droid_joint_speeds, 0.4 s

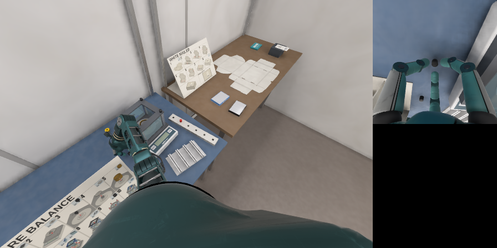R joints -13 35 61 40 -95 93, 537 182 31, 0 0 -100, 25 -97 0, 28, tips 0 -22 153, 20 11 153, -19 11 153. Torso joints 746. Base. Camera 100 -22 781, 56 -18 -81, -30 -95 0

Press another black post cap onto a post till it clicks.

[0.00, 0.00, -0.10, 0.00, 0.07, -0.06, 0.81, 0.000, 0.000, 0.000, 0.000, 0.000, 0.000, 0.000, 0.000, 0.000, 0.000, 0.000, 0.000, 0.000]
